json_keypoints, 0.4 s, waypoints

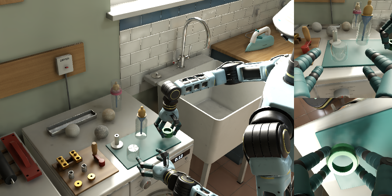R 488 -96 898, 0 0 -100, 65 76 1, 37, tips 19 -27 130, 19 27 130, -19 26 130, -19 -28 130. L 459 131 933, 86 -46 -20, -47 -88 0, 75, tips 19 46 131, 19 -46 131, -19 -46 131, -19 46 131. Base. Camera 67 909 1785, 39 -74 -55, -87 -49 3
{"right": {"points": [487.5, -96.5, 1017.6, 469.1, -117.9, 897.5, 506.4, -74.2, 897.8], "thumb": [19.4, -26.6, 129.5], "index": [18.6, 27.0, 130.4], "middle": [-18.6, 26.4, 130.3], "ring": [-18.6, -28.2, 130.5]}, "left": {"points": [355.7, 186.3, 957.1, 436.6, 88.7, 932.9, 481.6, 172.5, 932.4], "thumb": [18.6, 45.7, 130.9], "index": [18.6, -45.6, 131.1], "middle": [-18.6, -45.6, 131.1], "ring": [-18.6, 45.6, 131.1]}, "base": [0.0, 0.0, 0.000]}

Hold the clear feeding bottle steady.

{"right": {"points": [520.7, -80.7, 1108.9, 513.1, -100.3, 988.8, 528.5, -60.5, 988.9], "thumb": [18.4, -9.0, 124.7], "index": [18.6, -3.0, 118.9], "middle": [-18.6, -3.0, 118.9], "ring": [-18.6, 4.3, 117.9]}, "left": {"points": [355.3, 186.1, 956.8, 436.7, 89.0, 932.3, 481.3, 172.8, 932.0], "thumb": [18.6, 45.9, 130.9], "index": [18.6, -46.5, 131.3], "middle": [-18.6, -46.5, 131.3], "ring": [-18.6, 46.5, 131.3]}, "base": [-0.3, 0.4, 0.000]}
